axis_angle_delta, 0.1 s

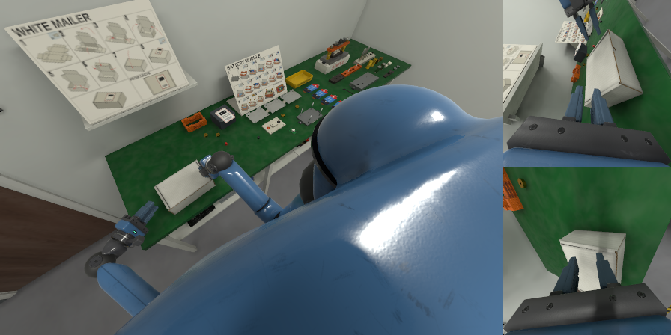R 519 -117 116, 54 20 -82, -83 -4 -55, 34. L 503 138 132, 50 -83 -24, -36 6 -93, 19. Base. Camera 82 -43 800, 39 -32 -86, -63 -77 0

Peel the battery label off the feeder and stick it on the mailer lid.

right position: 2.9 -5.0 0.7; rotation: 0.09 -1.00 -0.01 2.8
left position: 0.0 0.0 0.0; rotation: -0.81 0.24 -0.53 0.1
base: 0.0 0.0 0.0
